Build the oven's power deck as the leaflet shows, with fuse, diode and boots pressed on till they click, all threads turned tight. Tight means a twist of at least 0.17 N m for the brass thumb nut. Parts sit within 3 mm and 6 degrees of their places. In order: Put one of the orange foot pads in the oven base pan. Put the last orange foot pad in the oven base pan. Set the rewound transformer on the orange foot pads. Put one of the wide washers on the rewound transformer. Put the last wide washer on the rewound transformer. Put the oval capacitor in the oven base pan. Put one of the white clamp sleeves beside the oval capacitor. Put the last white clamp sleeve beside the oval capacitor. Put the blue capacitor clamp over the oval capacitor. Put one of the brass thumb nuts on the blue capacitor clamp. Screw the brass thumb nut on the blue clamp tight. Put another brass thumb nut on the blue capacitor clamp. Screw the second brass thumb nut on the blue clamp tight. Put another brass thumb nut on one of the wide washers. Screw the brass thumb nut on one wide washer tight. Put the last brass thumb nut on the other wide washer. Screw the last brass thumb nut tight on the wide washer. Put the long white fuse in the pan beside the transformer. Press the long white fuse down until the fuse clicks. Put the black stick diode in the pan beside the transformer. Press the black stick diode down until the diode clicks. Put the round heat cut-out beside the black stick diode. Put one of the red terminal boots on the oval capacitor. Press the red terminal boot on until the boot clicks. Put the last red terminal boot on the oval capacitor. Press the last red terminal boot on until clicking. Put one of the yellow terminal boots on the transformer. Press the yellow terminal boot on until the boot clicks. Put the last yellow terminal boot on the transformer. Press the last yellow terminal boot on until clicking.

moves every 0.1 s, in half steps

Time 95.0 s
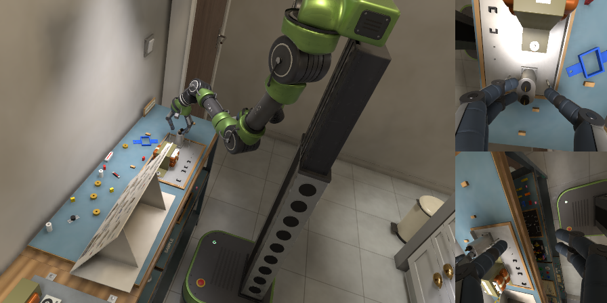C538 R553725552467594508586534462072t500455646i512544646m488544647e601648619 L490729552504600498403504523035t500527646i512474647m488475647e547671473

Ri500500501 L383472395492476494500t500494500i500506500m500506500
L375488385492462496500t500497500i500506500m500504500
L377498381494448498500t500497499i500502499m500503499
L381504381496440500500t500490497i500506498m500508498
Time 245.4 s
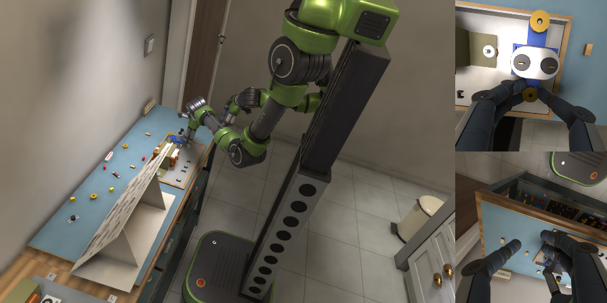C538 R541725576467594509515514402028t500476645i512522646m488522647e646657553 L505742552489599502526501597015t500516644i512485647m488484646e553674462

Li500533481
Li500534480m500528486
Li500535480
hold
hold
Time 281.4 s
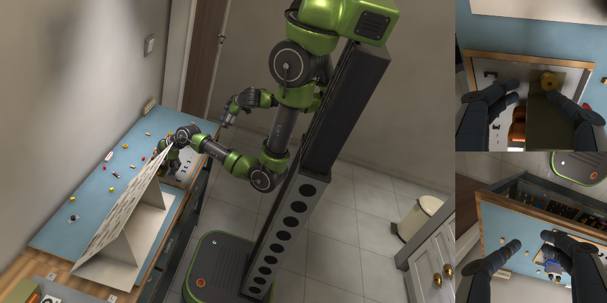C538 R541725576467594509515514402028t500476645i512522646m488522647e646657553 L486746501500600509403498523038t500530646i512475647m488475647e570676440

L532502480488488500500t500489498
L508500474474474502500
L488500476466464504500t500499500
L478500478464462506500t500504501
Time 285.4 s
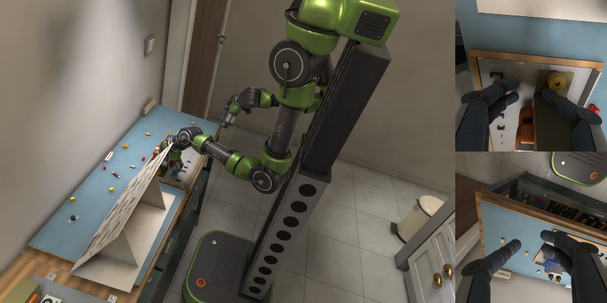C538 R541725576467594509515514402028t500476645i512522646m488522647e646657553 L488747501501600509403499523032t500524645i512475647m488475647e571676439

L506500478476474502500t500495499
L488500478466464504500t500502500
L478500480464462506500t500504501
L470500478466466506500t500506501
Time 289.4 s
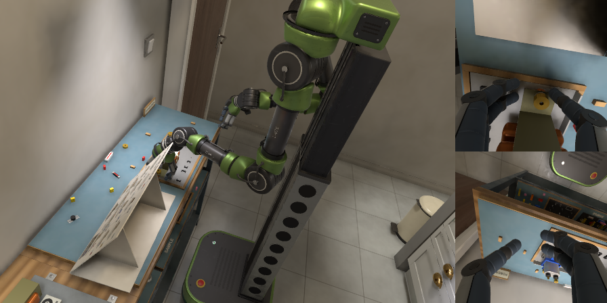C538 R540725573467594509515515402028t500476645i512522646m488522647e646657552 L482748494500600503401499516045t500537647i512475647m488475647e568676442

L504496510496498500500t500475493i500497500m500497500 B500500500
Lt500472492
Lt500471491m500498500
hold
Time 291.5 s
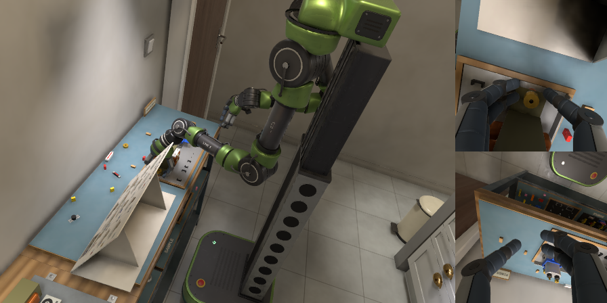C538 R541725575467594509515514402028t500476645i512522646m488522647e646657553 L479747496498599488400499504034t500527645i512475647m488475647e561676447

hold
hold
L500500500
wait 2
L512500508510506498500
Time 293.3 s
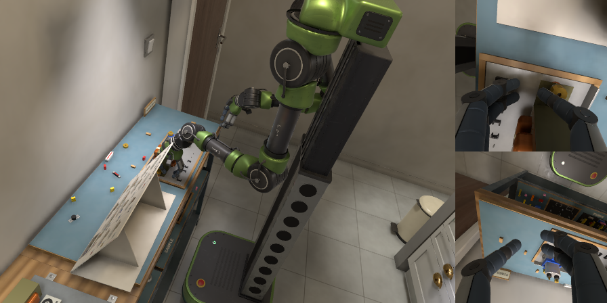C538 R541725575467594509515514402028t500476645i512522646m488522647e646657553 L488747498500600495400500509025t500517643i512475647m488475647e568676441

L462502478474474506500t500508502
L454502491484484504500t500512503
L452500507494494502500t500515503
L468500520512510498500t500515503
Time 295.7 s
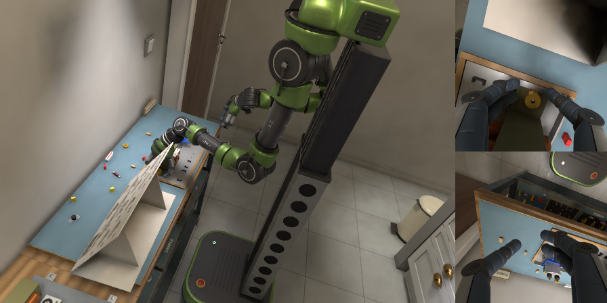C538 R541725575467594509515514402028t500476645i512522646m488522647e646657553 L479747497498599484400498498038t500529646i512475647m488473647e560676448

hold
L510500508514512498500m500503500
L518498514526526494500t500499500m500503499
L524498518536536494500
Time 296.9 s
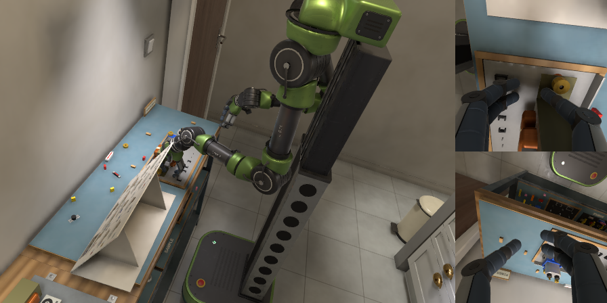C538 R541725575467594509515514402028t500476645i512522646m488522647e646657553 L489747500500600505402499519030t500522644i512475647m488475646e571676439

L476500478464462506500t500503501
L470500478468466506500t500507502
L462502478474472506500t500511503
L454502487t500514503
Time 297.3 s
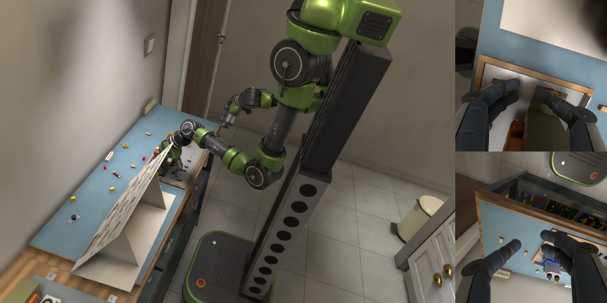C538 R541725575467594509515514402028t500476645i512522646m488522647e646657553 L486747496498599488400498501023t500515643i512475647m488475646e565676443

L450502503494494502500t500517504
L466502518510512496500t500518504
L488502526526528494500t500520504
L506502528536536492500t500515502
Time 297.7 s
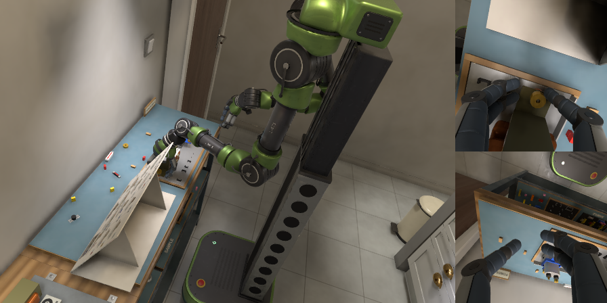C538 R541725575467594509515514402028t500476645i512522646m488522647e646657553 L481747496498599487400498500036t500528646i512475647m488475646e562676446

L520500522538538494500t500500499
L528498522534532496500t500495499
L536498518526526498500t500492499
L542498506t500491499
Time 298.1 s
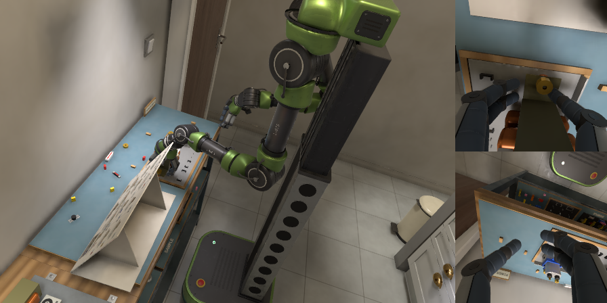C538 R541725575467594509515514402028t500476645i512522646m488522647e646657553 L484747502501600507402499521041t500533646i512475647m488475646e568676442

L544500492504504500500t500491499
L528500480488488500500t500491499
L506500474474474502500t500493499
L488500474466464504500
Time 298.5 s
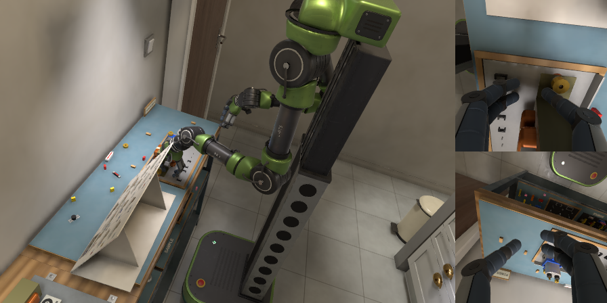C538 R541725575467594509515514402028t500476645i512522646m488522647e646657553 L489747500501600505402500519031t500523645i512475647m488475646e570676439

L478500476462462506500
L470502476468466508500t500504501
L462502476474472506500t500508502
L454502489t500511503
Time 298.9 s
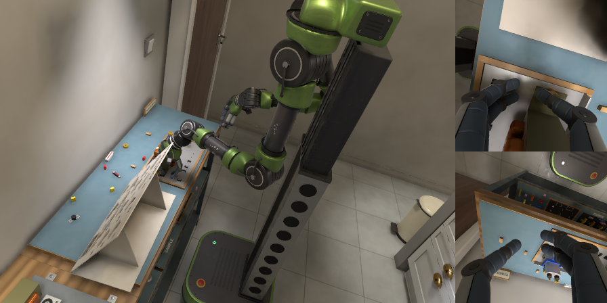C538 R541725575467594509515514402028t500476645i512522646m488522647e646657553 L486747496498599488400498501023t500515642i512475647m488475646e565676443

L450502503492492502500t500515504
L458500512t500516504
L472500514t500514503
Lt500503500
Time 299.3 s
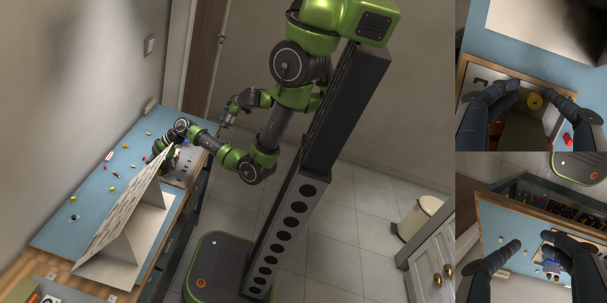C538 R541725575467594509515514402028t500476645i512522646m488522647e646657553 L480748496498599484400498498039t500530647i512475647m488474647e560676448

Lt500497499m500501500
Lt500495499m500503500
hold
Lt500495500i500502500m500501500
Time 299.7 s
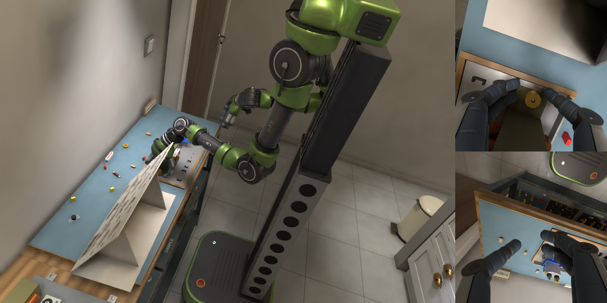C538 R541725575467594509515514402028t500476645i512522646m488522647e646657553 L479747497498599484400498498036t500527646i512475647m488473647e560676448

L496498506502510500500t500490497i500507498m500508498
L494498512502520500500t500478491i500517494m500518494
L492498516502526500500t500471485i500524491m500527490
L492498516502526500500t500480491i500515495m500523492
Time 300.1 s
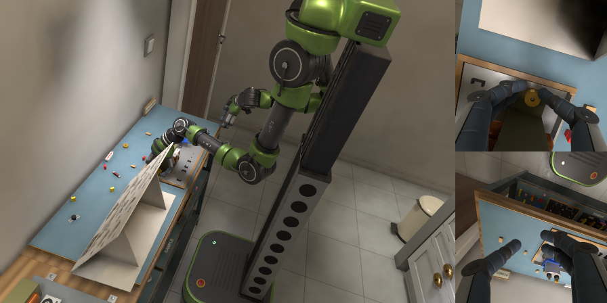C538 R541725575467594509515514402028t500476645i512522646m488522647e646657553 L479748497497599484400498505020t500517643i512490642m488472647e560676448

L494498516t500475486i500513494m500532487
L498498514502512502500t500474485i500508496m500535485
Lt500471483i500510495m500541483
Lt500472484i500507498
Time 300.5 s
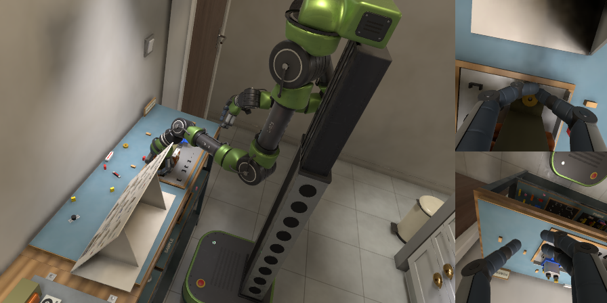C538 R541725574467594509515514402028t500476645i512522646m488522647e646657553 L478748497498599485401499512010t500514641i512503636m488470647e560676448

Li500504499m500542482
L502498514t500472483m500540483
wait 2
Lm500541483
hold
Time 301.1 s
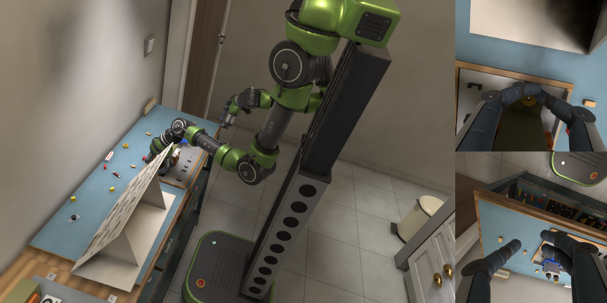C538 R541725575467594509515514402028t500476645i512522646m488522647e646657553 L478747497497599485401499513008t500511641i512504636m488469648e560676448

hold
Lt500477486
Lt500478487
hold
Li500503499
Lt500479487
Li500502499
hold
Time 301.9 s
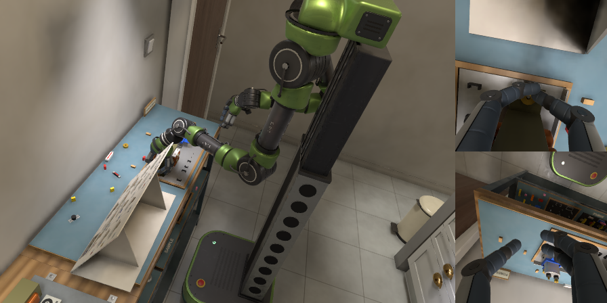C538 R541725575467594509515514402028t500476645i512522646m488522647e646657553 L478747498496599485401498514006t500509639i512503636m488468648e560676448

hold
Li500502499
Lt500480487
Li500501499
hold
hold
hold
Li500501499
Lt500481486
hold
Lt500481487i500501500
hold
Li500500501
Li500499500
Lt500481487i500500499
Li500500499
Li500500501
hold
hold
Li500500499
Li500500499
Li500499500
hold
Li500500501
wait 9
L504502514502504500500
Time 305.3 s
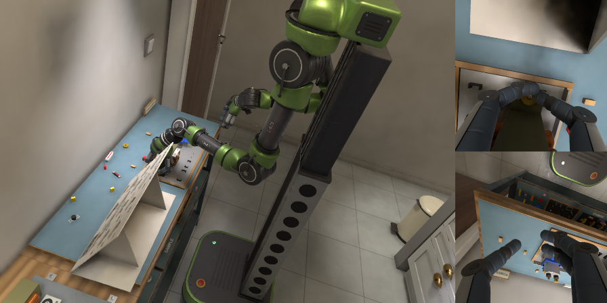C538 R541725575467594509515514402028t500476645i512522646m488522647e646657553 L478747498497599485401499514007t500510638i512502636m488469648e560676448

L504502514500524498500
L504502514500546494500
L504502514500560492500t500481488
L504502514500560492500
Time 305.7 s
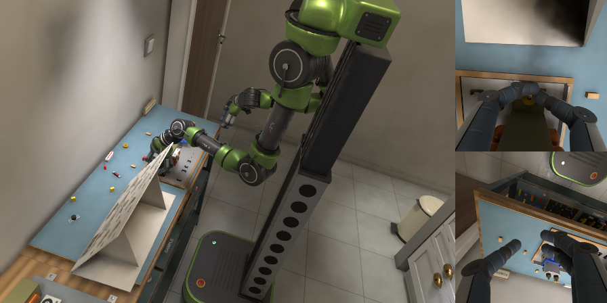C538 R541725575467594509515514402028t500476645i512522646m488522647e646657553 L477747498497599485405502530007t500510638i512502636m488470648e561676447

L506502514500544494500
Li500501500m500529487
L510502510502512498500t500481489i500502500
Lt500480489
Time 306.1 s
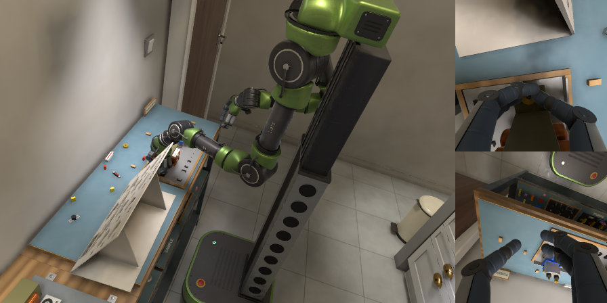C538 R540725575467594509515514402028t500476645i512522646m488522647e646657553 L477747498496599485412504547000t500509638i512502636m488481646e562676446

L510504510i500503500
Lt500479488
L510504508t500480489m500529487
L506502504t500490496i500494504m500519492
L504500500500500500500t500511505i500476509m500500499
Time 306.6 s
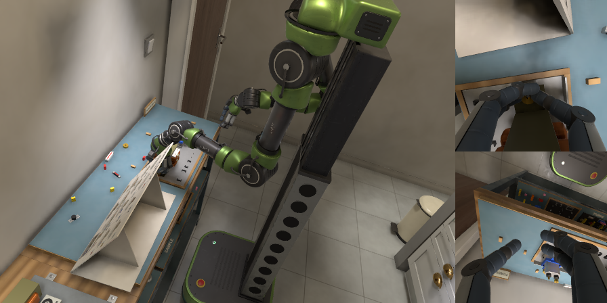C538 R540725575467594509515514402028t500476645i512522646m488522647e646657553 L477747498495599485412503547000t500509638i512502637m488480646e562676446

Lt500526507i500464510m500487501
L502502498t500530507i500468507m500484501
Lt500525504m500485500
Lt500509501i500492500m500493500
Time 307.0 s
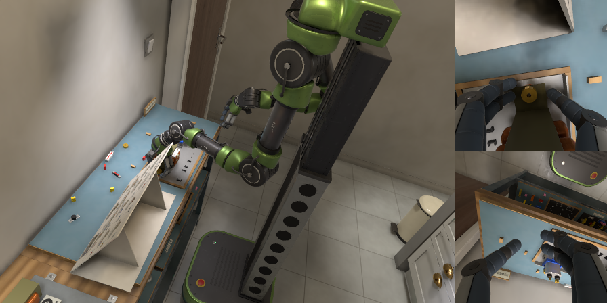C538 R541725576467594509515514402028t500476645i512522646m488522647e646657553 L477747499495599485412503547051t500536646i512468647m488467647e562676446

Lt500501500
Lt500498500
hold
hold
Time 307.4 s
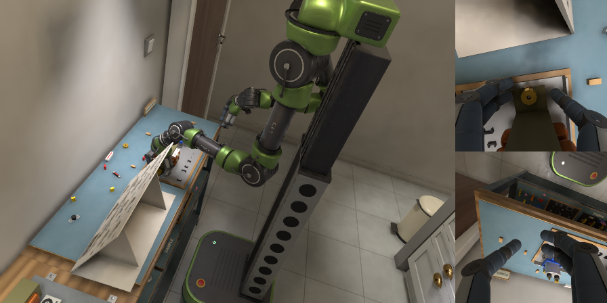C538 R541725575467594509515514402028t500476645i512522646m488522647e646657553 L477747498495599485412503547055t500537646i512465647m488464647e562676446

L506498506500500498500t500496500i500504500m500504500
L508496510500502498500t500495500i500505500m500505500
L508500510t500495500i500505500m500505500
L506504506t500495500i500504500m500505500
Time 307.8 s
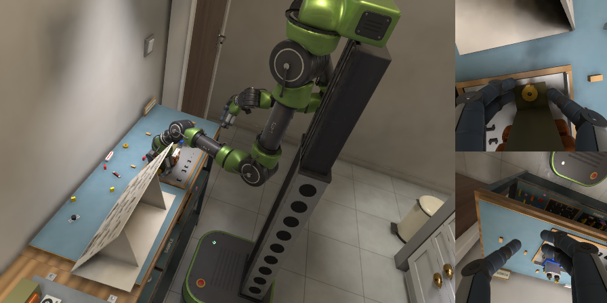C538 R541725575467594509515514402028t500476645i512522646m488522647e646657553 L478747499496599485412504548047t500533646i512469647m488468647e562676446

Lt500489497i500508498m500508498
Lt500498500i500502500m500503500
hold
hold
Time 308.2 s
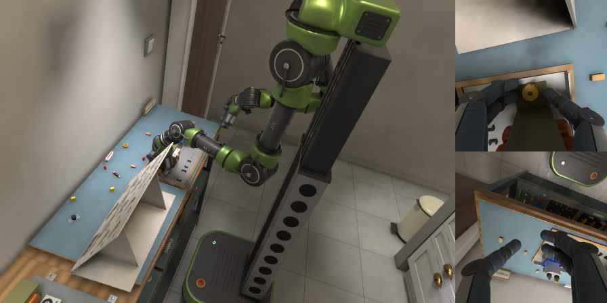C538 R541725575467594509515514402028t500476645i512522646m488522647e646657553 L478747500496599485412504548039t500528645i512473647m488473647e562676446

L500500500502476504500t500496500i500504500m500504500
L500498498502454506500t500495499i500504499m500504499
L500498498504442508500t500488497i500509498m500509498
L500500500502444510500t500493498i500505499m500507499
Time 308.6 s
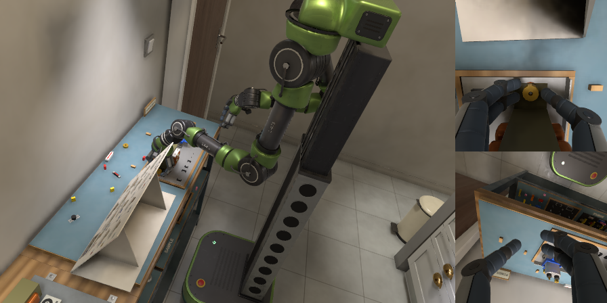C538 R541725575467594509515514402028t500476645i512522646m488522647e646657553 L478747499497599486404501529026t500521644i512478645m488478646e561676447

L498500500502460508500t500494498i500505499m500506499
Lt500504502i500500501m500500501
Li500502501m500502501
Li500502501m500502501
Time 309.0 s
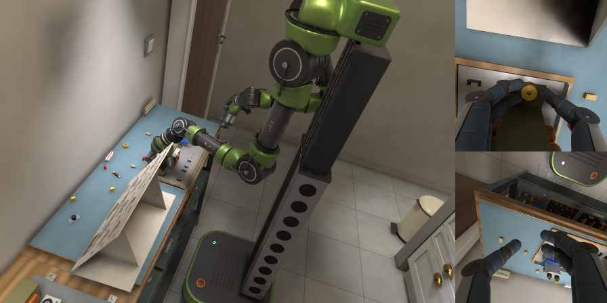C538 R541725575467594509515514402028t500476645i512522646m488522647e646657553 L478747500496599486401498516024t500522645i512480646m488480646e560676448

Li500503501m500503501
Li500504500m500504500
Li500504500m500504500
Li500505500m500505500
Lt500490497i500507498m500507498
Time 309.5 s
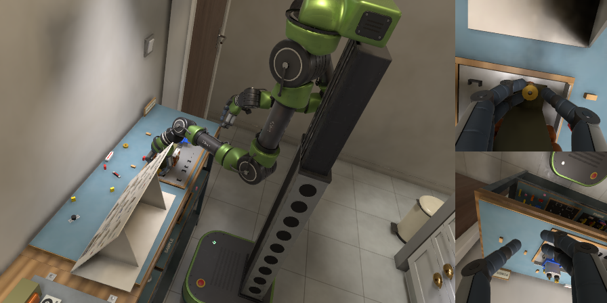C538 R541725575467594509515514402028t500476645i512522646m488522647e646657553 L478747500496599486401498516022t500523645i512485647m488484647e560676448

Lt500475489i500518492m500518492
Lt500464480i500528485m500527486
Lt500467479i500528484m500528485
L500498500i500528485m500529485
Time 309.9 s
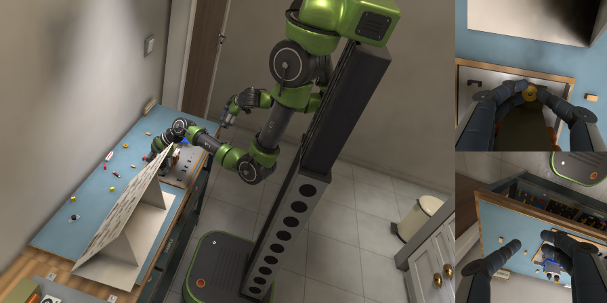C538 R541725575467594509515514402028t500476645i512522646m488522647e646657553 L478748499496599486401499516012t500516642i512488645m488486645e560676448

Lt500468481m500530485
hold
L500498500500502500500
L500498502498522498500
L502498502498544494500
L502498502498556492500
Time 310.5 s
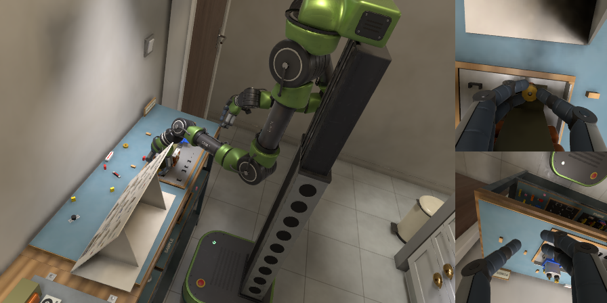C538 R541725575467594509515514402028t500476645i512522646m488522647e646657553 L478748499497599485403500524011t500516643i512488645m488486645e561676447

L502498502498556492500
L502498502498540496500
hold
L502498500500512500500
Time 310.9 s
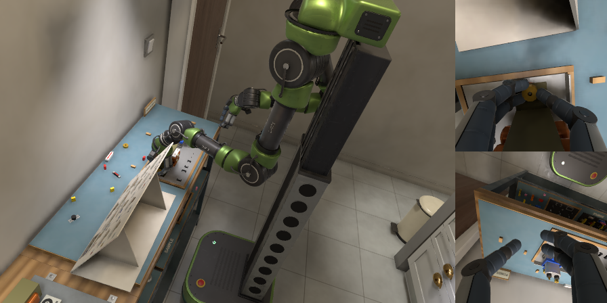C538 R541725575467594509515514402028t500476645i512522646m488522647e646657553 L478748499497599485411504546011t500515642i512488645m488486645e562676446

hold
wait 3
Lt500476487i500521489m500523489
Lt500491496i500508497m500508497
Lt500501500i500499500m500499500
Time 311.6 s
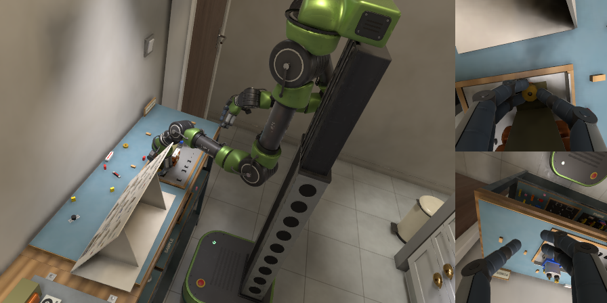C538 R541725575467594509515514402028t500476645i512522646m488522647e646657553 L478748499497599486412504548012t500516643i512488645m488486645e562676446

Lt500502500i500498500m500498500
Lt500503500i500497500m500497500
Lm500497500
Lt500502500
Lt500501500i500499499
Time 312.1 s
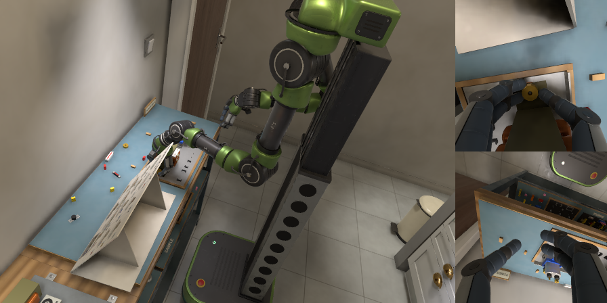C538 R541725575467594509515514402028t500476645i512522646m488522647e646657553 L478747500496599486413504548021t500520643i512484646m488481646e562676446

L502500500500496500500t500498500i500500499
L502500500502476504500t500497500m500501500
L500498500502454506500
L500498498502442510500
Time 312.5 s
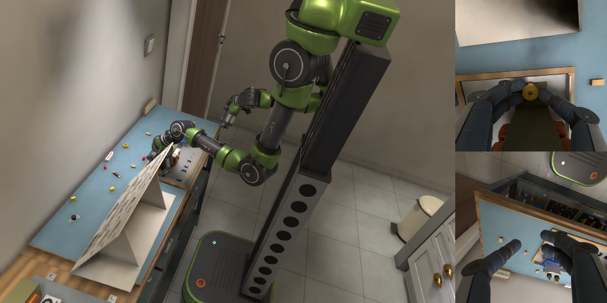C538 R541725575467594509515514402028t500476645i512522646m488522647e646657553 L478748500497599486407502536019t500519643i512483645m488482646e562676446

L500498498502444510500t500505502i500497501m500502501
L500498498502460508500m500503501
Lt500505502m500503501
Lm500505500
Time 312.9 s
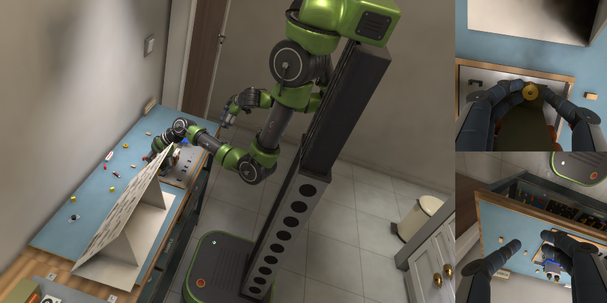C538 R541725575467594509515514402028t500476645i512522646m488522647e646657553 L478747500496599486401498516024t500523645i512481646m488483647e561676448

Lt500494498i500504499m500505498
Lt500478491i500516494m500517493
Lt500466481i500527488m500527486
Lt500467480i500526487m500530484
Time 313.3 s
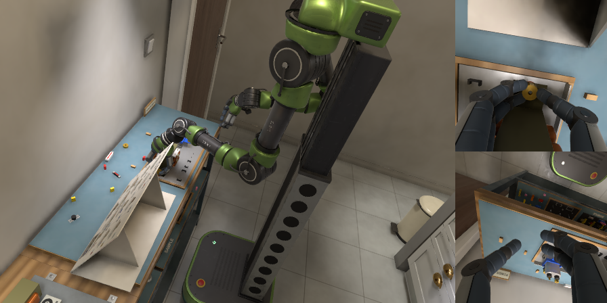C538 R541725575467594509515514402028t500476645i512522646m488522647e646657553 L478747500496599486401498515012t500516642i512486644m488486646e560676448

Lt500473486i500522490m500527487
Lt500480491i500519492m500522490
L500500498500504500500
L500502498498524496500t500477489i500522490m500524488
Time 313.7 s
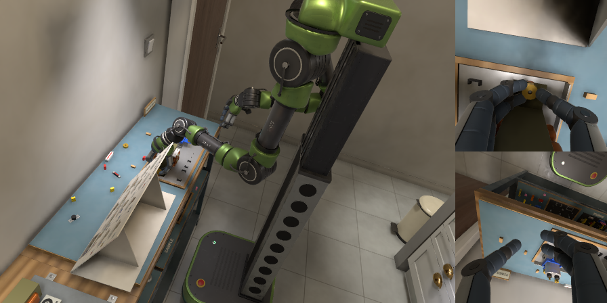C538 R541725575467594509515514402028t500476645i512522646m488522647e646657553 L478747500496599486401498516012t500515642i512486645m488487646e560676448

L500502498498544492500t500473486i500524488m500527486
L502502498496556490500t500470483i500527486m500529484
L500502498498556492500
L500502498498542494500m500528485
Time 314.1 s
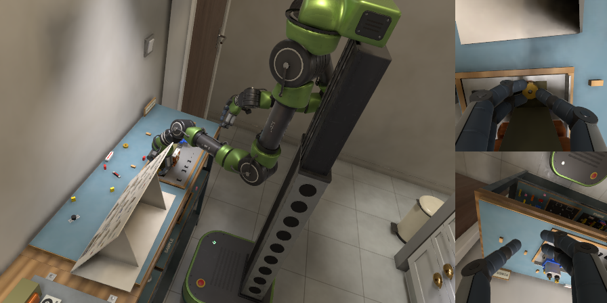C538 R541725575467594509515514402028t500476645i512522646m488522647e646657553 L478747500497599485409503541011t500515642i512485645m488488645e561676447

Lm500527485
hold
Lt500471484i500529485
hold
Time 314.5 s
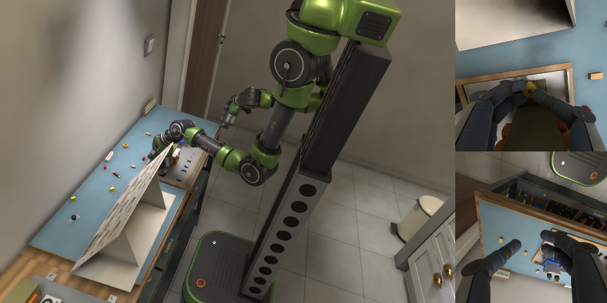C538 R541725575467594509515514402028t500476645i512522646m488522647e646657553 L478747500496599486412503547007t500510639i512485645m488488646e562676446

Lt500477487i500527487m500527485
Lt500482491i500521491m500522489
Lt500493497i500507498m500508497
Lt500501500i500499500m500499500
Lt500502500i500498500m500498500
Lt500503500i500497500m500497499
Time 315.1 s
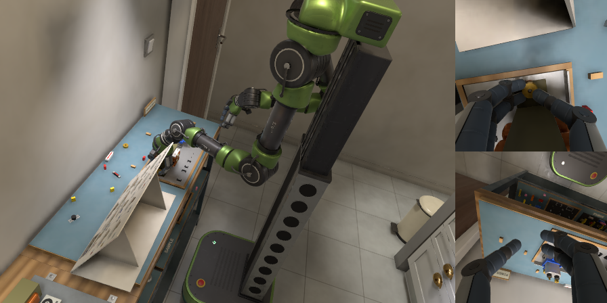C538 R541725575467594509515514402028t500476645i512522646m488522647e646657553 L478747500496599486412503548010t500511639i512483645m488485647e562676446

Lt500505501i500496500m500497499
Lt500513505i500493501m500489500
Lt500519507m500488500
Lt500522508m500493500
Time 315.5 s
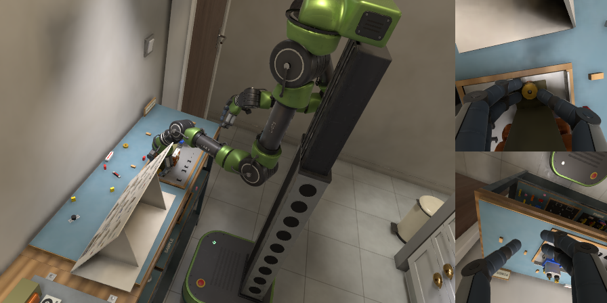C538 R541725575467594509515514402028t500476645i512522646m488522647e646657553 L478747500497599485412504548027t500521642i512477646m488477647e562676446

Lt500511504m500498500
L502498498500496502500t500498501i500501500m500503500
L502498498502476504500
L502498498502454508500t500494499
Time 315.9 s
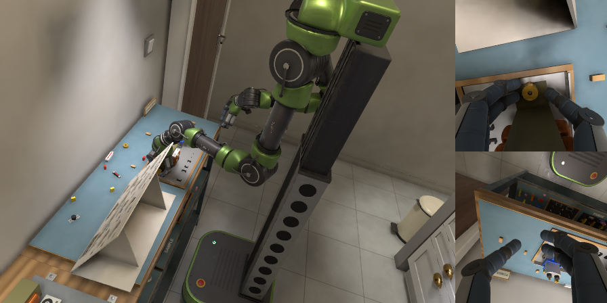C538 R541725575467594509515514402028t500476645i512522646m488522647e646657553 L478747500497599485411504546034t500528646i512477646m488476646e562676446

L500500498502440510500t500495499i500503500m500503500
L498500498502442510500t500487495i500510497m500510497
L498500498502458508500t500476490i500519494m500519494
Lt500466481i500528488m500528488
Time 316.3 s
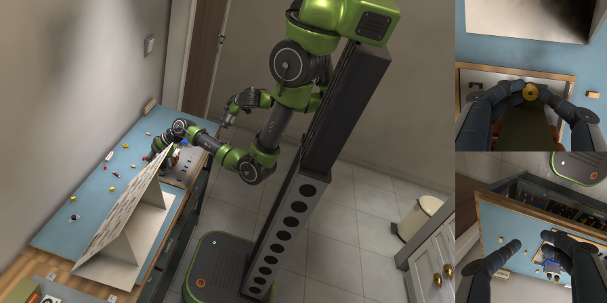C538 R541725575467594509515514402028t500476645i512522646m488522647e646657553 L478747499496599486402499518016t500517643i512485644m488484644e560676448

Lt500469482i500525489m500526488
Lt500470482i500525488m500527487
Lt500475487i500521491m500523490
L502498500500504500500t500480491i500517493m500519493
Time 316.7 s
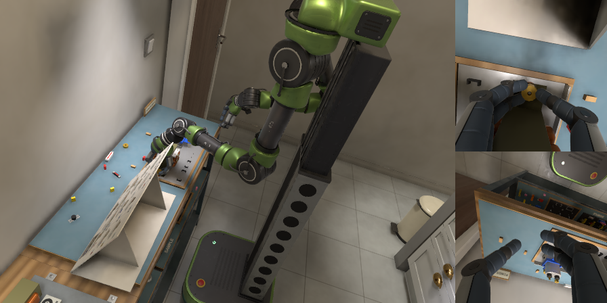C538 R541725575467594509515514402028t500476645i512522646m488522647e646657553 L478747499496599486401498514012t500515641i512487644m488485644e560676448

L502500500498524496500i500516493m500518493
L502500500498546492500
L502500500498558490500
L500500500498558492500
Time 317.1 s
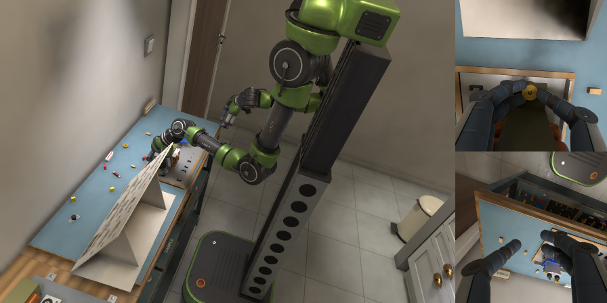C538 R541725575467594509515514402028t500476645i512522646m488522647e646657553 L478748500497599485405502531013t500516642i512486645m488487645e561676447

L500498498500542496500t500477489i500519492m500517492
L500498498500526498500t500474486i500523490m500519491
Lt500471483i500527487m500522489
Lt500470482i500528485m500523488
